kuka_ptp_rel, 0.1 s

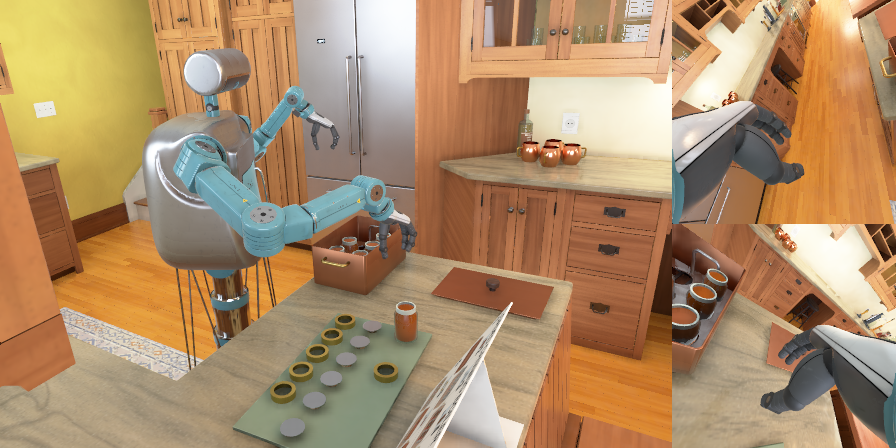R joints 59 50 -57 96 69 -61 3, 530 -227 180, 0 1 -100, 81 59 0, 60, tips 15 9 124, 24 84 125, 7 84 126. L joints -8 61 50 128 69 -102 20, 326 474 323, 0 0 -100, -99 -15 0, 44, tips 15 -18 124, 24 -76 125, 6 -76 126. Torso joints 456. Base. Camera 408 -1462 735, -3 93 -36, 100 1 -5

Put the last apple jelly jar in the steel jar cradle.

R: PTP_REL {A1 -0.91, A2 1.78, A3 0.91, A4 -2.21, A5 2.87, A6 0.95, A7 -4.51}
R: GRIP(60.8)
L: GRIP(43.8)
